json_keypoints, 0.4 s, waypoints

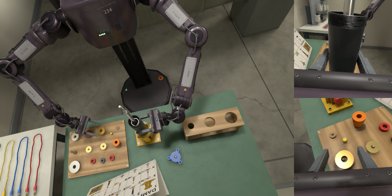R 442 -305 785, 32 67 -67, 90 -43 0, 65. L 548 -26 930, -9 -99 -10, -100 10 0, 60. Base. Camera 816 132 1745, -44 -8 -89, 25 95 -21
{"right": {"points": [403.7, -386.2, 865.4, 403.0, -287.2, 785.2, 480.3, -323.7, 785.1]}, "left": {"points": [558.8, 93.1, 942.0, 507.8, -21.9, 929.4, 587.3, -29.5, 929.6]}, "base": [0.0, 0.0, 0.000]}

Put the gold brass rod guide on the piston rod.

{"right": {"points": [402.7, -387.7, 829.0, 402.1, -288.9, 748.7, 479.3, -325.5, 748.5]}, "left": {"points": [559.0, 91.8, 941.8, 512.6, -23.6, 929.6, 582.1, -30.4, 929.5]}, "base": [0.0, 0.1, 0.000]}
